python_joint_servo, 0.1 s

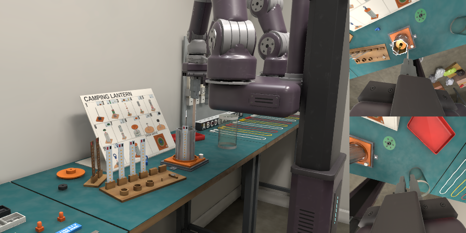R joints 18 22 30 104 0 25 -48, 389 -297 217, -1 1 -100, 50 -87 -1, 14. L joints -45 20 24 101 -1 34 16, 327 -76 268, 1 0 -100, -50 -87 0, 0. Torso joints 812. Base. Camera -304 978 407, 56 -81 -18, -82 -57 2
right.servo_j([0.318, 0.378, 0.527, 1.814, 0.006, 0.435, -0.842])
right.gripper.move(0.014)
left.servo_j([-0.785, 0.351, 0.416, 1.769, -0.012, 0.599, 0.273])
left.gripper.move(0.000)
torso.move(0.812)
base.move(0.000, 0.000, 0.000)

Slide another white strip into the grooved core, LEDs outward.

left.servo_j([-0.779, 0.354, 0.422, 1.772, -0.012, 0.586, 0.267])
